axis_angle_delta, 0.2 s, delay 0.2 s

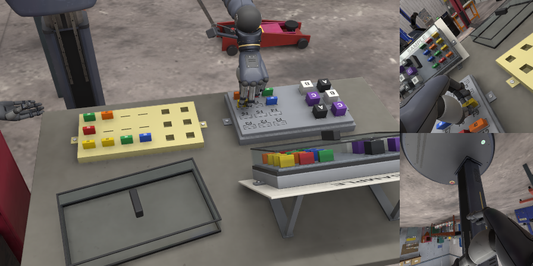R 59 -172 683, 5 98 20, -57 19 -80, 96, tips 15 -12 123, 21 106 124, 4 106 125, -13 107 122, -28 104 102. L 500 455 925, 5 -5 -100, -99 15 -6, 4, tips 15 -38 124, 24 -57 125, 5 -57 124, -10 -42 56, -22 -41 51. Base. Camera 1305 79 1666, -68 21 -70, 29 96 0

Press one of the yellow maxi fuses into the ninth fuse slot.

right position: 0.1 0.1 0.0; rotation: -0.49 0.87 0.00 0.1
left position: -0.1 0.1 -1.0; rotation: -0.08 1.00 0.02 0.7; gripper: 0.0; thumb: 0.3 -2.3 -1.0; index: -0.2 1.0 -0.4; middle: 0.0 1.1 -0.5; ring: 0.0 -0.1 0.0; little: 0.0 -0.1 0.0
